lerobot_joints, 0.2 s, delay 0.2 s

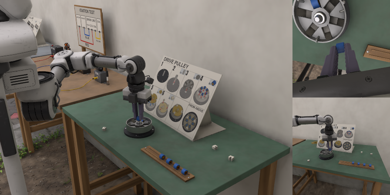R joints -65 99 81 126 -100 -93 84, 629 12 108, 3 2 -100, 56 -83 0, 14. Torso joints 627. Base. Camera 104 -1110 676, 42 83 -37, 89 -46 -4
{"j1.pos": -65.1, "j2.pos": 98.9, "j3.pos": 80.6, "j4.pos": 125.8, "j5.pos": -100.5, "j6.pos": -92.6, "j7.pos": 84.2, "grip.pos": 13, "t1.pos": 626.9, "forward.pos": 0.0, "left.pos": 0.0, "turn_left.pos": 0.0}

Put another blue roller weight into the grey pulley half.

{"j1.pos": -70.3, "j2.pos": 96.9, "j3.pos": 82.1, "j4.pos": 123.6, "j5.pos": -100.2, "j6.pos": -92.8, "j7.pos": 88.5, "grip.pos": 11, "t1.pos": 626.8, "forward.pos": 0.0, "left.pos": -0.2, "turn_left.pos": 0.0}
